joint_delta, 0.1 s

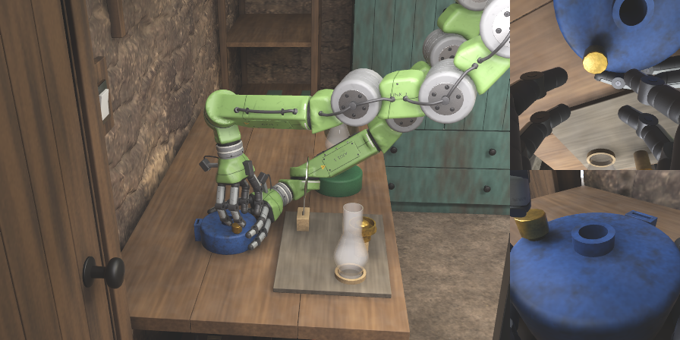R joints -5 16 6 36 120 -50 -21, 634 16 30, 67 71 -21, 73 -68 0, 126, tips 18 -76 145, 18 74 146, -18 73 147, -18 -74 146. L joints -14 36 32 17 138 117 -139, 595 77 102, -16 8 -98, -41 -91 -1, 47, tips 19 32 146, 18 -31 147, -18 -30 147, -18 30 147. Torso joints 812. Base. Camera 381 1345 825, 13 -89 -43, -99 -13 -3

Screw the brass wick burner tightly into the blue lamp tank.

R500498500502501500498493t500521505i501458507m501463506r500545506 L493337697556427630590523t500512500i500488500m500487500r500514500 B500500500
